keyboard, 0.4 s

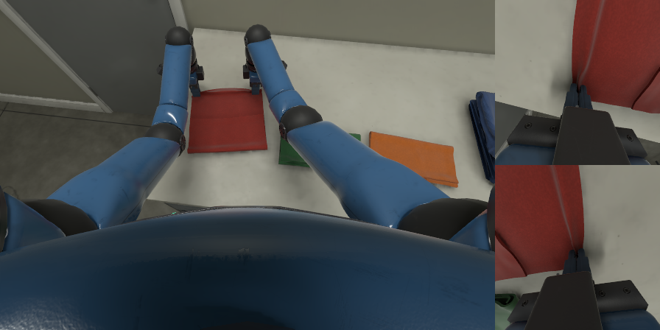R 31 689 582, 0 100 1, -4 -1 100, 5. L -199 689 572, 0 100 0, 5 0 -100, 6. Base. Head 0 69. Camera 1525, 0 93 36, 100 0 0

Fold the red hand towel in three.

R> f1 s2 x5 L> a1 s3
